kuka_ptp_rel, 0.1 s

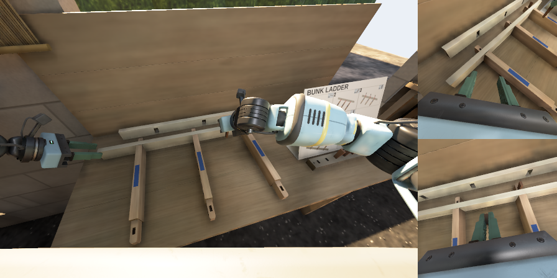R joints 106 31 -87 107 -134 71 66, 593 -76 150, 63 17 -76, 27 -96 0, 7. L joints 139 91 -125 113 -69 41 -37, 476 394 144, 49 -51 -71, -71 -70 1, 46. Torso joints 423. Base. Head 0 48. Camera 184 0 529, 67 0 -74, 0 -100 0

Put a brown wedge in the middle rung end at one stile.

R: PTP_REL {A1 -0.07, A2 -4.13, A3 -0.35, A4 -3.43, A5 -0.54, A6 0.26, A7 0.75}
R: GRIP(0.0)
